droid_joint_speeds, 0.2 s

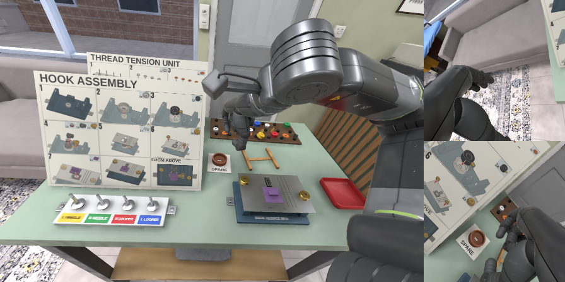R joints 135 65 -86 135 -90 99 -101, 379 -242 175, 0 1 -100, 98 -21 0, 20, tips 17 23 106, 17 72 108, 6 44 74, -10 40 66, -22 39 59. L joints 132 68 -68 100 92 -109 32, 418 369 312, 0 0 -100, -100 0 0, 96, tips 15 12 123, 21 -106 124, 4 -106 125, -13 -107 122, -28 -104 102. Torso joints 184. Base. Head -29 32. Camera 152 -43 415, 65 -41 -64, -48 -88 8

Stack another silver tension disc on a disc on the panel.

[-0.36, 0.69, -0.09, -0.32, -0.47, -0.33, -1.00, 0.79, 0.000, 0.000, 0.000, 0.000, 0.000, 0.000, 0.000, 0.000, 0.000, 0.000, 0.000, 0.000, 0.000, 0.000, 0.000, 0.00, 0.00, 0.00, 0.00, 0.00, 0.00, 0.00, 0.00, 0.000, 0.000, 0.000, 0.000, 0.000, 0.000, 0.000, 0.000, 0.000, 0.000, 0.000, 0.000, 0.000, 0.000, 0.000, 0.000, 0.000, 0.000, 0.00, 0.00, 0.00]
